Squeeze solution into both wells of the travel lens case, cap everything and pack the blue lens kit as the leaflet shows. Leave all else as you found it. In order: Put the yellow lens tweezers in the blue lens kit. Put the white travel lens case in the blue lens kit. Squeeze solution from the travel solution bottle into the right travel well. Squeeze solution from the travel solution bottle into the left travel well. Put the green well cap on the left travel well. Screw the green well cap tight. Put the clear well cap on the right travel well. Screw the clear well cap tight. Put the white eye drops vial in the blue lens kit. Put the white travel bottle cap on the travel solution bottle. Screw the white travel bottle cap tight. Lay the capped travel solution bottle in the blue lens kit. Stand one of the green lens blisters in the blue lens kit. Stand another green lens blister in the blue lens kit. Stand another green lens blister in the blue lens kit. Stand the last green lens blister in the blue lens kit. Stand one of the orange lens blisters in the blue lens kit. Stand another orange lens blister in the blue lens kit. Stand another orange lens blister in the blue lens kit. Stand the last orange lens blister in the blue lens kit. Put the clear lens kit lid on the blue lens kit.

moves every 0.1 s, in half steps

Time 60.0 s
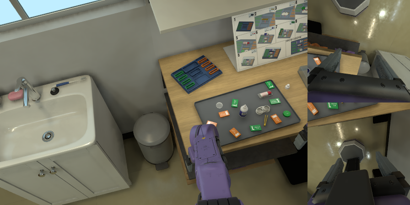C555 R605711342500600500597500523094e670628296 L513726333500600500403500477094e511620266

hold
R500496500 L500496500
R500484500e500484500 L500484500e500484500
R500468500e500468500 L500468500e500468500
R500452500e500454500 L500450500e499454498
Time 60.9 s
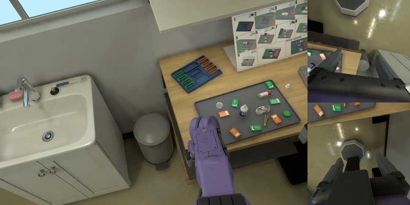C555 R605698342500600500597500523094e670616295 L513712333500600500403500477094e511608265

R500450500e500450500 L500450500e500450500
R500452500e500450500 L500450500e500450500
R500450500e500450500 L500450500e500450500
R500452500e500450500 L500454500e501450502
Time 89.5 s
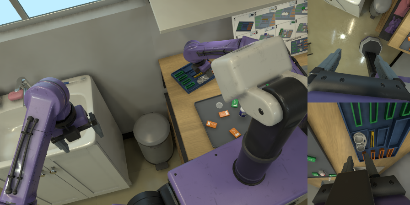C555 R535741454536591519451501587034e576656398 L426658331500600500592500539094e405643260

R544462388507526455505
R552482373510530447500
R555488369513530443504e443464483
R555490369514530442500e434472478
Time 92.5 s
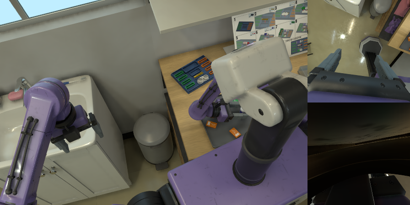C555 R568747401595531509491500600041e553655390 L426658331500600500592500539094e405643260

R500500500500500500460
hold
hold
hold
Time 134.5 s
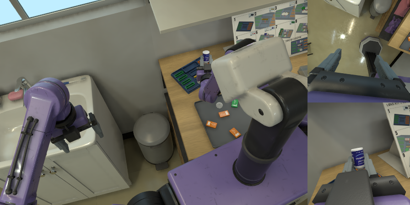C555 R532724466507503600600500493030e548644385 L426658331500600500592500539094e405643260

hold
hold
hold
hold
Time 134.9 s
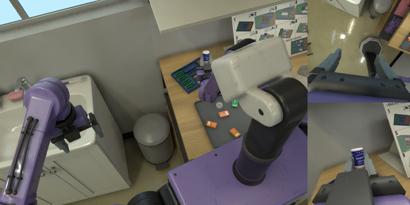C555 R532724466507503600600500493030e548644385 L426658331500600500592500539094e405643260

hold
hold
hold
hold
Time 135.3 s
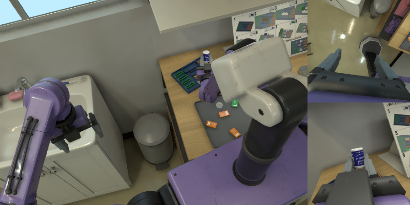C555 R532724466507503600600500493030e548644385 L426658331500600500592500539094e405643260

hold
hold
hold
hold
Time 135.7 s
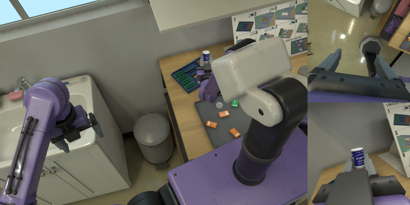C555 R532724466507503600600500493030e548644385 L426658331500600500592500539094e405643260

hold
hold
hold
hold
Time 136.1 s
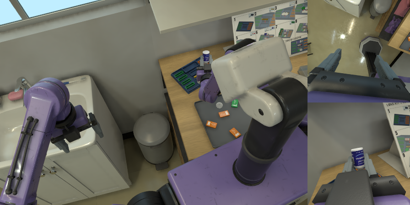C555 R532724466507503600600500493030e548644385 L426658331500600500592500539094e405643260

hold
hold
hold
hold
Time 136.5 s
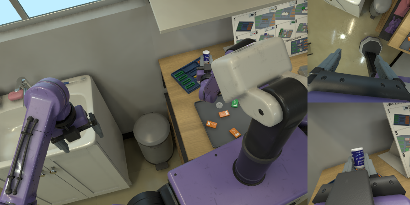C555 R532724466507503600600500493030e548644385 L426658331500600500592500539094e405643260

hold
hold
hold
hold
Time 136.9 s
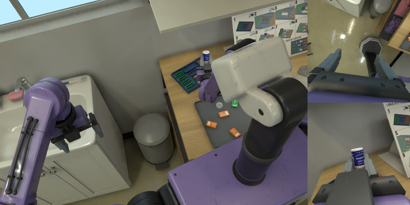C555 R532724466507503600600500493030e548644385 L426658331500600500592500539094e405643260

hold
hold
hold
hold
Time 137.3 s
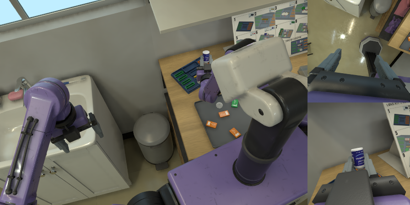C555 R532724466507503600600500493030e548644385 L426658331500600500592500539094e405643260

hold
hold
hold
hold
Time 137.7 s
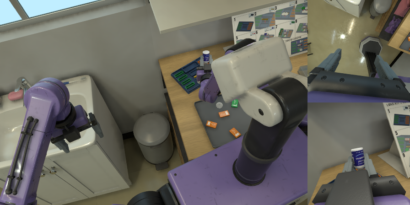C555 R532724466507503600600500493030e548644385 L426658331500600500592500539094e405643260

hold
hold
hold
hold
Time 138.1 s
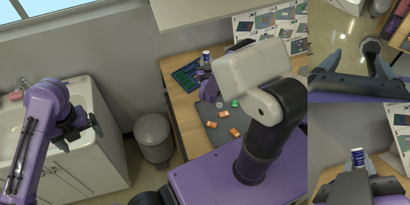C555 R532724466507503600600500493030e548644385 L426658331500600500592500539094e405643260

hold
hold
hold
hold
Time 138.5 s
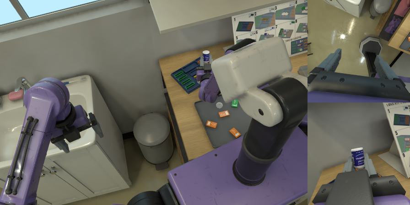C555 R532724466507503600600500493030e548644385 L426658331500600500592500539094e405643260

hold
hold
hold
hold
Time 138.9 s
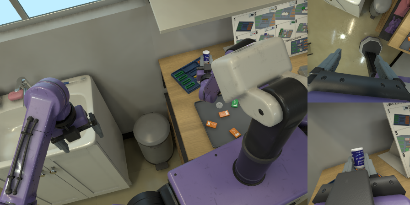C555 R532724466507503600600500493030e548644385 L426658331500600500592500539094e405643260

hold
hold
hold
hold
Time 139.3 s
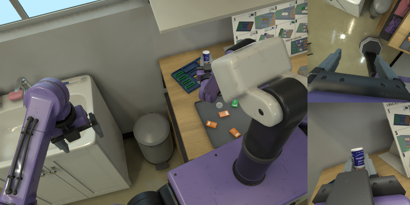C555 R532724466507503600600500493030e548644385 L426658331500600500592500539094e405643260

hold
hold
hold
hold
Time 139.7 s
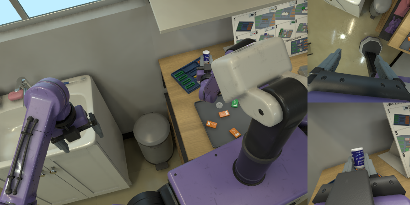C555 R532724466507503600600500493030e548644385 L426658331500600500592500539094e405643260

hold
hold
hold
hold
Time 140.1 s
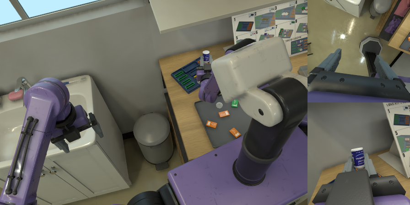C555 R532724466507503600600500493030e548644385 L426658331500600500592500539094e405643260

hold
hold
hold
hold
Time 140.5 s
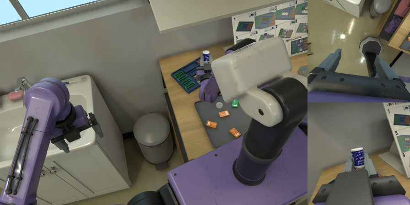C555 R532724466507503600600500493030e548644385 L426658331500600500592500539094e405643260

hold
hold
hold
hold
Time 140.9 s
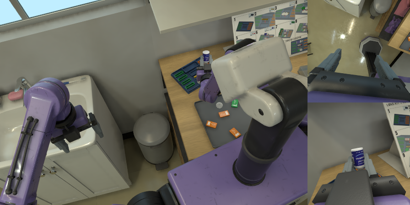C555 R532724466507503600600500493030e548644385 L426658331500600500592500539094e405643260

hold
hold
hold
hold
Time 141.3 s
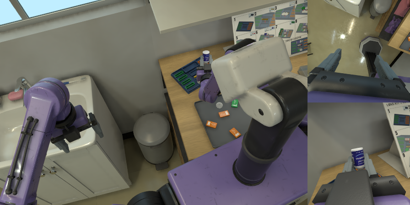C555 R532724466507503600600500493030e548644385 L426658331500600500592500539094e405643260

hold
hold
hold
hold
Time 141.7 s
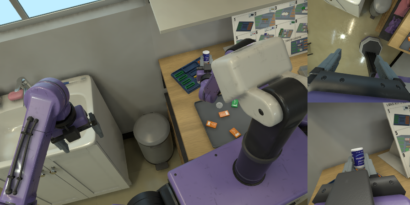C555 R532724466507503600600500493030e548644385 L426658331500600500592500539094e405643260

hold
hold
hold
hold
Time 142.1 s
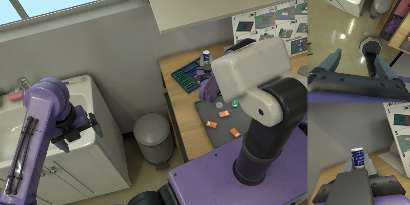C555 R532724466507503600600500493030e548644385 L426658331500600500592500539094e405643260

hold
hold
hold
hold
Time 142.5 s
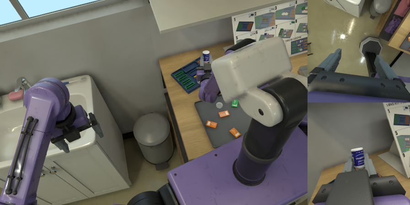C555 R532724466507503600600500493030e548644385 L426658331500600500592500539094e405643260

hold
hold
hold
hold
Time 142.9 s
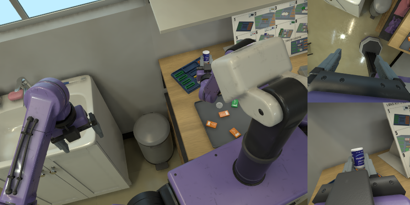C555 R532724466507503600600500493030e548644385 L426658331500600500592500539094e405643260

hold
hold
hold
hold
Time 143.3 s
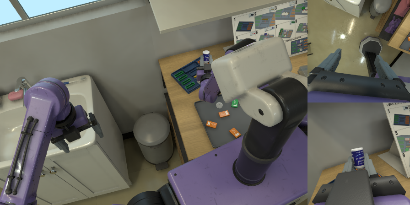C555 R532724466507503600600500493030e548644385 L426658331500600500592500539094e405643260

hold
hold
hold
hold
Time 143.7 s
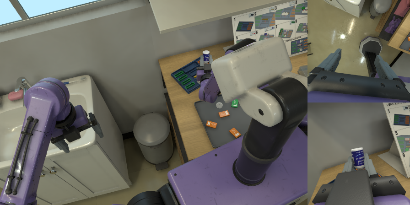C555 R532724466507503600600500493030e548644385 L426658331500600500592500539094e405643260

hold
hold
hold
hold
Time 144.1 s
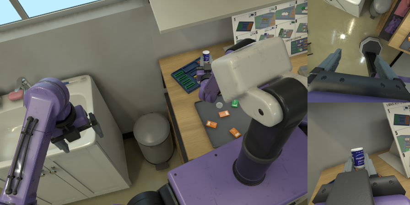C555 R532724466507503600600500493030e548644385 L426658331500600500592500539094e405643260

hold
hold
hold
hold
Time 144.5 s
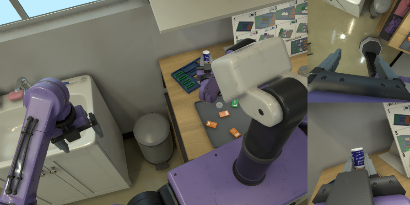C555 R532724466507503600600500493030e548644385 L426658331500600500592500539094e405643260

hold
hold
hold
hold
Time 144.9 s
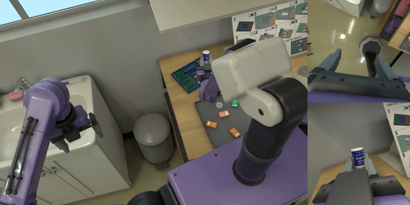C555 R532724466507503600600500493030e548644385 L426658331500600500592500539094e405643260

hold
hold
hold
hold
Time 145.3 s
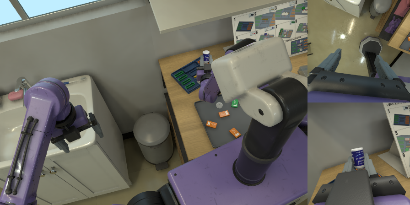C555 R532724466507503600600500493030e548644385 L426658331500600500592500539094e405643260

hold
hold
hold
hold
